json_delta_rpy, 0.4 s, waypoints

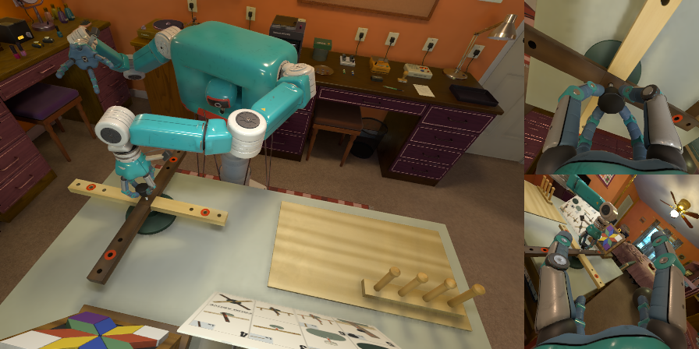R 373 -311 1114, 57 82 -7, 82 -57 -8, 126, tips 0 -73 123, 72 0 123, 0 72 123, -72 0 123. L 534 37 931, 0 1 -100, -5 100 1, 32, tips 0 22 123, 23 0 123, 0 -23 122, -23 0 123. Base. Camera 802 525 1510, -63 -29 -72, -49 87 8

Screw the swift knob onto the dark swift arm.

{"right": {"position": {"x": -0.2, "y": 0.0, "z": 0.0}}, "left": {"position": {"x": -0.5, "y": -0.8, "z": -9.3}, "grip": 0.14, "thumb": {"thumb_x": 0.0, "thumb_y": -10.0, "thumb_z": -4.1}, "index": {"index_x": -15.0, "index_y": 0.0, "index_z": -6.6}, "middle": {"middle_x": 0.0, "middle_y": 14.9, "middle_z": -6.1}, "ring": {"ring_x": 15.9, "ring_y": 0.0, "ring_z": -6.9}}}
